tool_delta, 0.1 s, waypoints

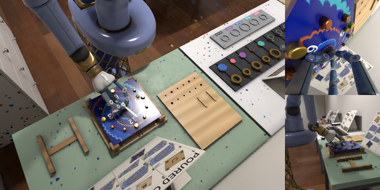R -75 650 336, 61 58 -54, 44 -81 -38, 10, tips 0 -5 141, 13 11 148, -12 11 147. Base. Camera 715, 1 86 50, 100 -1 0

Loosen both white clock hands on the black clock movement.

R499501501507500500503t500503500i474488483m524488484
